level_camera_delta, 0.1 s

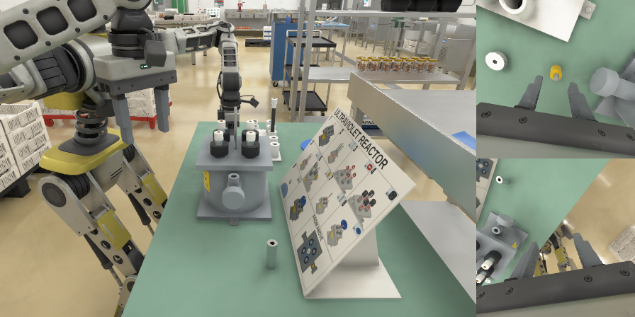R -152 192 480, 0 100 0, -67 0 -74, 58. L -23 442 1002, 0 100 0, 10 0 -99, 43. Base. Camera 523, 0 45 89, 100 -1 0

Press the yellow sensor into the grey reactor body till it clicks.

R500500500 L500525499
